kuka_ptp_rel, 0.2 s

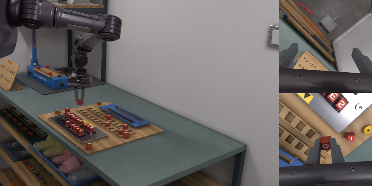R joints 64 72 -92 112 -67 -17 121, 366 -325 94, 0 0 -100, -8 100 0, 19. L joints -28 130 30 112 -72 30 137, 442 319 364, 0 0 -100, 0 100 0, 110. Torso joints 885. Base. Camera -1255 -801 683, 95 10 -31, 13 -99 5

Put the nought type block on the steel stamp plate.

R: PTP_REL {A1 -3.38, A2 6.92, A3 -1.86, A4 10.02, A5 3.51, A6 -4.25, A7 -12.24}
R: GRIP(0.0)
L: PTP_REL {A1 -0.07, A2 0.06, A3 0.02, A4 -0.06, A5 0.03, A6 0.02, A7 0.01}
